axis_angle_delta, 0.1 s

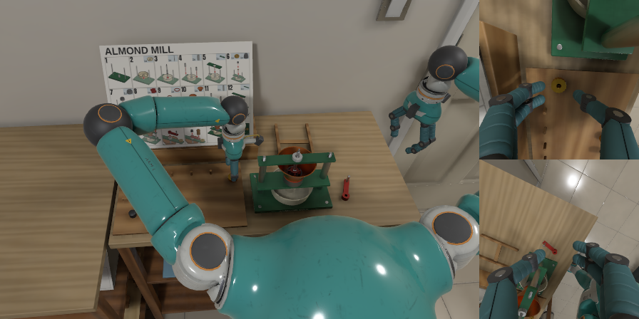R 394 -292 223, 0 0 -100, -90 -45 -1, 42, tips 0 -30 145, 12 29 147, -12 29 147. L 457 147 61, 0 0 -100, -100 0 0, 42, tips 0 30 145, 12 -29 146, -12 -29 146. Base. Camera -191 207 890, 63 -8 -77, -9 -100 2

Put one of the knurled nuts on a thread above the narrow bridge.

right position: 0.0 0.0 0.0; thumb: 0.0 0.0 0.0; index: 0.0 0.0 0.0; middle: 0.0 0.0 0.0
left position: 0.1 0.1 -0.9; gripper: 4.3; thumb: 0.0 0.1 -0.1; index: 0.0 0.0 0.0; middle: 0.0 -0.1 0.0
base: 0.0 0.0 0.0
